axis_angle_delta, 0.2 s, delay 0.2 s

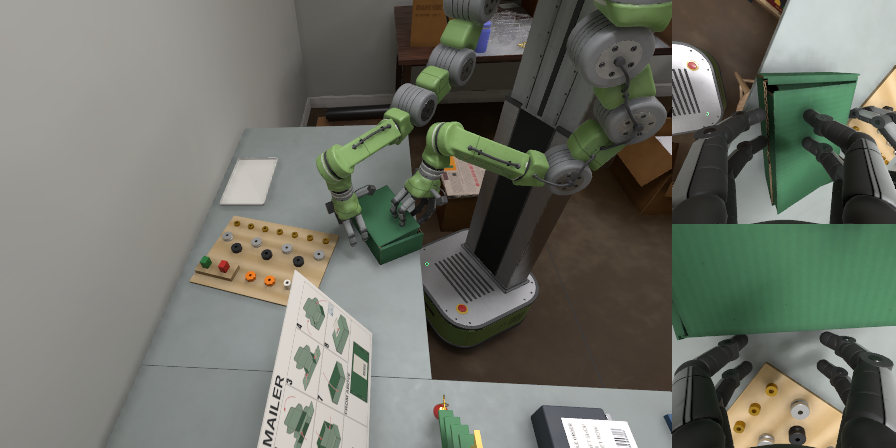R 544 -13 53, -12 1 -99, 5 100 0, 80, tips 19 -48 147, 18 48 146, -18 48 147, -18 -48 147. L 395 52 88, 34 -2 -94, 94 -4 34, 41, tips 19 29 147, 18 -28 147, -18 -28 147, -18 30 147. Base. Camera 819 651 852, -22 -64 -73, -91 40 -8

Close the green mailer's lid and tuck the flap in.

right position: 0.0 0.0 0.1; rotation: -0.17 -0.95 -0.26 0.1; gripper: 8.0; thumb: -0.1 0.0 0.0; index: 0.0 0.0 0.0; middle: 0.0 0.0 0.0; ring: 0.0 0.0 0.0
left position: -0.3 0.1 -2.1; rotation: -0.02 -1.00 0.01 3.2; gripper: 4.0; thumb: 0.0 -0.1 0.0; index: 0.0 0.1 0.0; middle: 0.0 -0.1 0.0; ring: 0.0 -0.5 0.0
base: 0.0 0.0 0.0
